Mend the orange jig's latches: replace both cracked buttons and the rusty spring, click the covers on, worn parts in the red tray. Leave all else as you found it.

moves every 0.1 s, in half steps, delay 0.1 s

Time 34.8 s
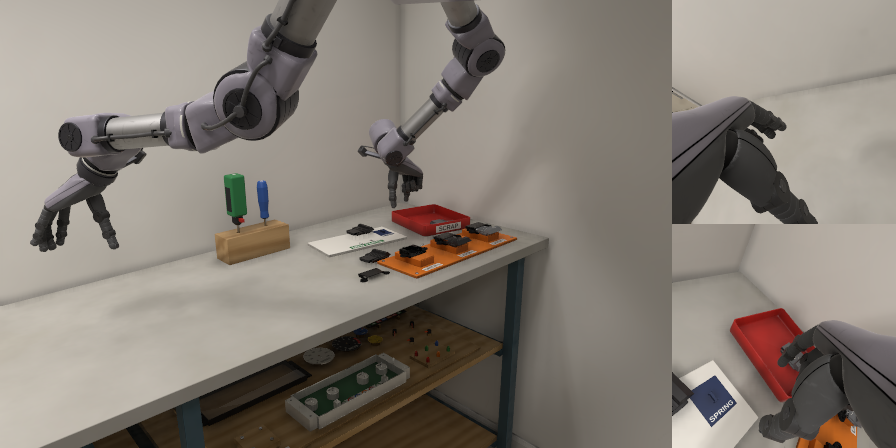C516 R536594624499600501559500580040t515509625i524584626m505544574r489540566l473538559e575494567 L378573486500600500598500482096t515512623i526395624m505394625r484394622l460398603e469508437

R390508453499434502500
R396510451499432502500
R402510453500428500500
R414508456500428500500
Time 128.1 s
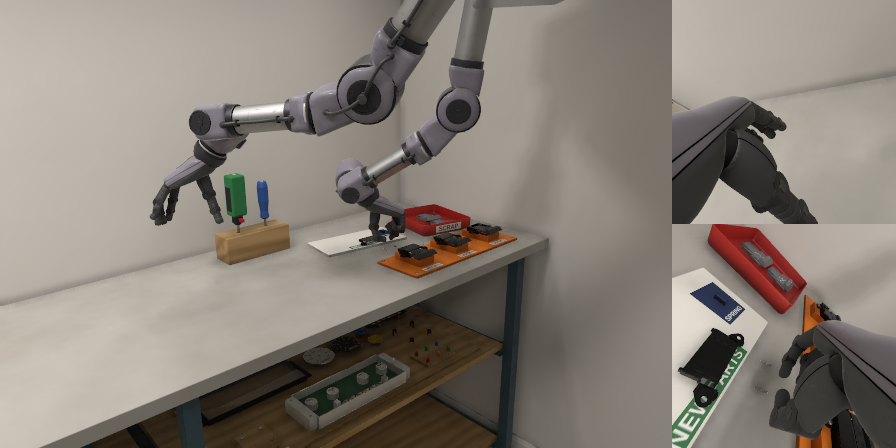C516 R527616597507599492588497547005t516532609i522561610m505544574r489540566l473538559e563525556 L419573522500600500598500481096t515512623i526395624m505394625r484394622l460398603e510508471

Rt500502500i500498500r500499500
R502500501t500502500m500500501r500500501
Rt501506498i500496498m500500498r500501498l500500499
Rt500503500i500499500m500499500r500501500l500500501
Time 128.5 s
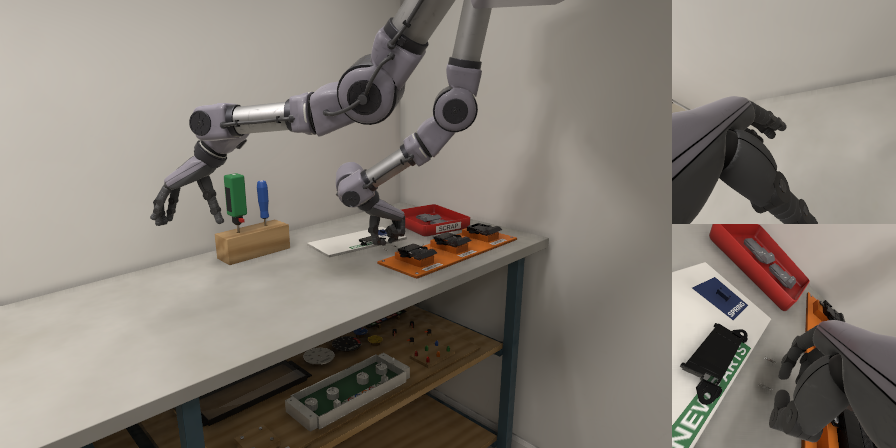C516 R527617597507599492588498547004t516532608i522558610m505544575r489540566l473538559e561525557 L419573522500600500598500481096t515512623i526395624m505394625r484394622l460398603e510508471

R500500500t500502499i500498499m500499500l500500501
Rt500504499i500497499m500500498r500500498l500500499
Rt499500501i500502501m500501500r500500501l500499500
Rl500499500
Rm500500502l500500501
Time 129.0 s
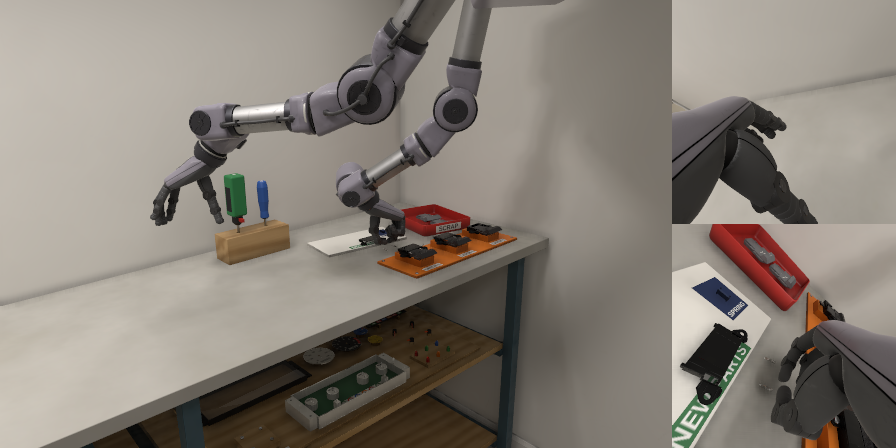C516 R527617597507599492588498547000t516536607i522555608m505544573r489540564l473538559e561525557 L419573522500600500598500481096t515512623i526395624m505394625r484394622l460398603e510508471

Rt500499500
R498508503499498502500
R495520508
R495524508500498500500
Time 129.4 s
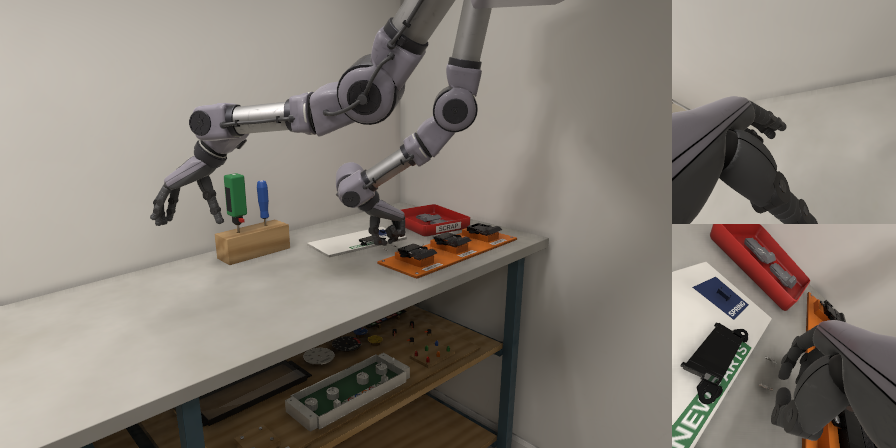C516 R527618597506599492588498548001t515534608i522558610m505544575r489540567l473537560e561525557 L419573522500600500598500481096t515512623i526395624m505394625r484394622l460398603e510508471

R495518504500498500500
R500510500
R500506500
R500504500
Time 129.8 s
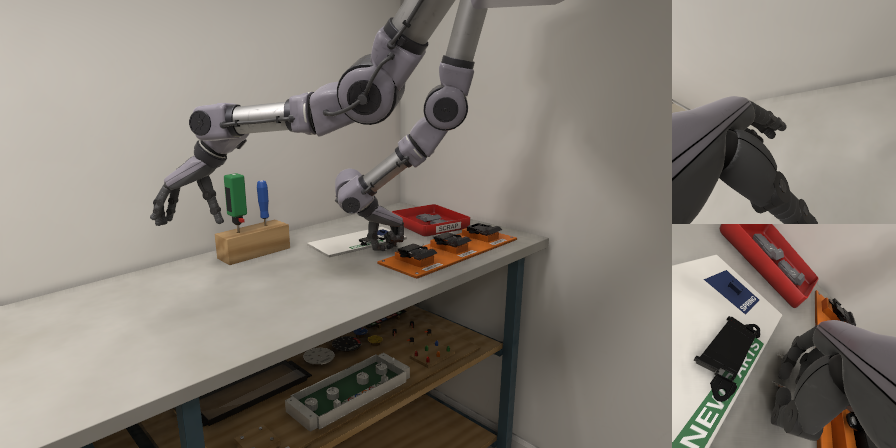C516 R526622598506599491587499549001t515534608i522558610m505544575r489540567l473538560e556524558 L419573522500600500598500481096t515512623i526395624m505394625r484394622l460398603e510508471

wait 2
Rt500503501i500497501
Rt500505500i499496500
hold
Rt500504500i499495500
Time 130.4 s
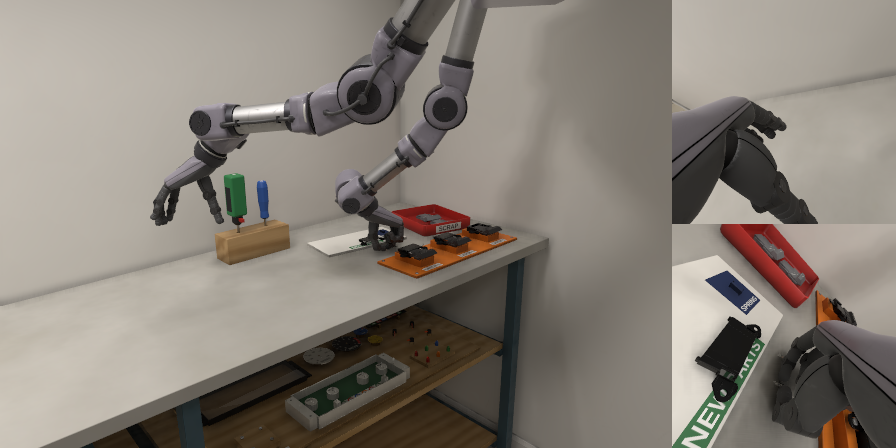C516 R526622599506599492587499549000t515538608i522555609m505544575r489540567l473538560e556524558 L419573522500600500598500481096t515512623i526395624m505394625r484394622l460398603e510508471

hold
Rt500502501i499496501
Rt501500499i500500499m500500499r500500499
Rt501503498i500498498m500500497r500500497l500500498
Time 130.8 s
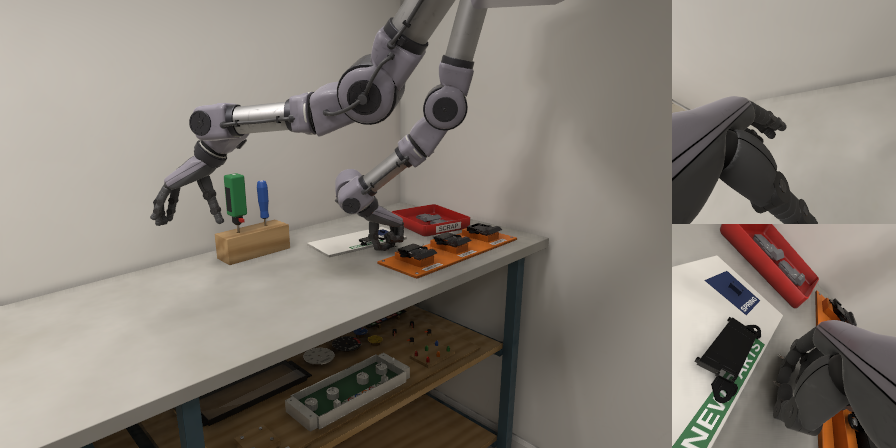C516 R526622599506599492587498549000t515540609i521552610m505544575r489540567l473538560e556524558 L419573522500600500598500481096t515512623i526395624m505394625r484394622l460398603e510508471

hold
R499498497i500496499m500500497r500500497l500500497
R501494498m500500497r500500497
R500490500
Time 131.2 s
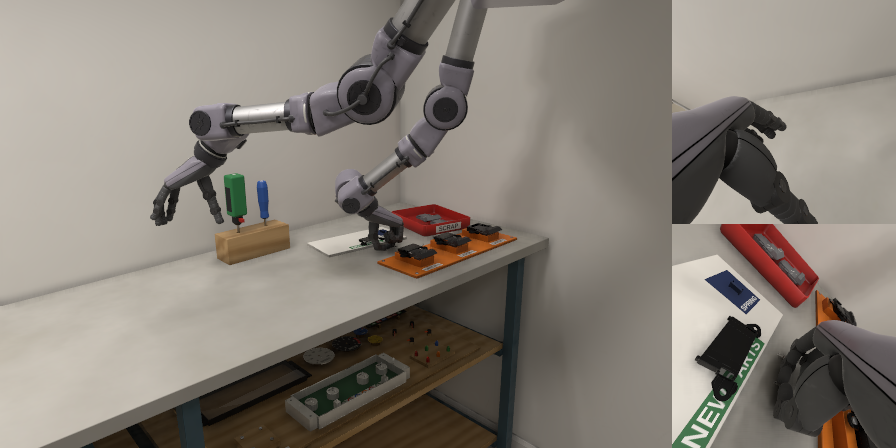C516 R526622598506599491587499549000t515540608i521552609m505544571r489541563l473538557e556524558 L419573522500600500598500481096t515512623i526395624m505394625r484394622l460398603e510508471

R501478503t501504498m500500497r500500497l500500498
R500462500
R518452502m500500497r500501497l500500498
R542446508501500503500m500500497l500501498
